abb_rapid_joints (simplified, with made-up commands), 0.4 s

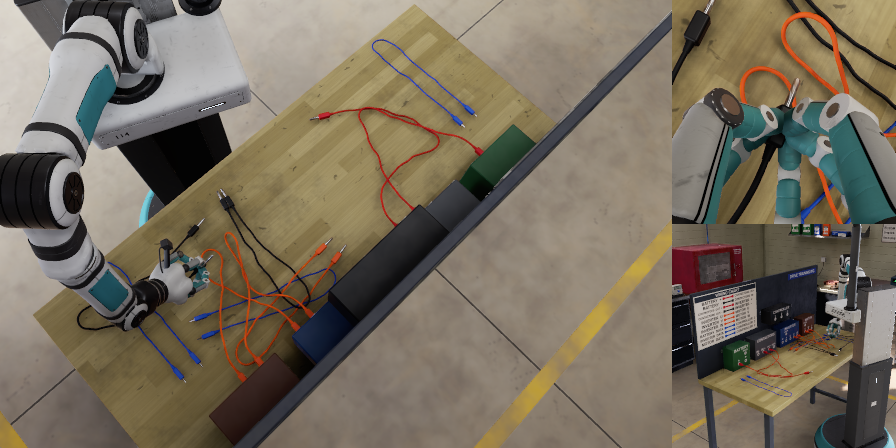R joints 23 65 106 31 48 -56, 379 -33 78, -34 56 -76, 94 16 -30, 6, tips 0 -10 141, 8 -3 140, 5 8 141, -4 13 143, -12 -10 143. Torso joints 932. Base. Camera 759 124 1351, -27 15 -95, 37 93 4
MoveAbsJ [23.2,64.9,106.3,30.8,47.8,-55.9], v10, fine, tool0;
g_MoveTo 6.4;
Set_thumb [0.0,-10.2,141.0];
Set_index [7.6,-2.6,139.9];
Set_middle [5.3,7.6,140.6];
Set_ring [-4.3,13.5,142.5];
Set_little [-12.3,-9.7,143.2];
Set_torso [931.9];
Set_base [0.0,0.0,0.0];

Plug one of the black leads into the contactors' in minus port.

MoveAbsJ [11.0,51.1,121.5,36.0,36.5,-37.9], v300, fine, tool0;
g_MoveTo 0.0;
Set_thumb [0.0,-0.7,134.3];
Set_index [-7.5,2.2,128.3];
Set_middle [-4.9,-7.1,127.6];
Set_ring [5.1,-6.6,126.9];
Set_little [8.5,4.2,126.2];
Set_base [0.1,0.1,0.0];
